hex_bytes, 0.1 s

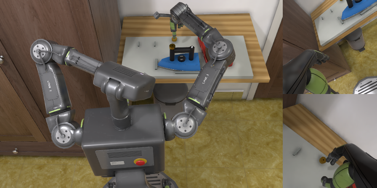R 103 944 1193, 0 100 -1, 2 1 100, 37, tips 15 21 124, 24 73 125, 6 73 126, -10 41 66, -22 39 59. L -127 942 780, 0 99 -12, 4 -12 -99, 96, tips 15 12 123, 21 -106 124, 4 -106 125, -13 -107 122, -28 -104 102. Base. Camera 1074, -5 77 64, 100 7 0

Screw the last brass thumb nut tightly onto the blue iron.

7D989484C80C8007159C8800800800800800800800800800800800800800800800800800800800800800000800800800800800800800800800800800800800800800800800800
